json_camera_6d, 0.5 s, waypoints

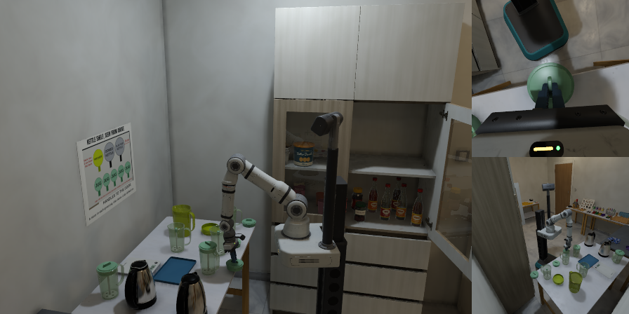R -8 603 2280, 20 96 19, -37 25 -90, 7. Base. Camera 1255, -1 -96 -27
{"arm": {"position": [-0.008, 0.603, 2.280], "rotation": [0.909, -0.110, -0.402, -0.366, 0.250, -0.897], "gripper": 0.007}, "base": [0.000, 0.000, 0.000]}

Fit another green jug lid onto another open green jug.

{"arm": {"position": [-0.027, 0.500, 2.285], "rotation": [0.938, -0.138, -0.318, -0.275, 0.263, -0.925], "gripper": 0.000}, "base": [0.000, 0.000, 0.000]}
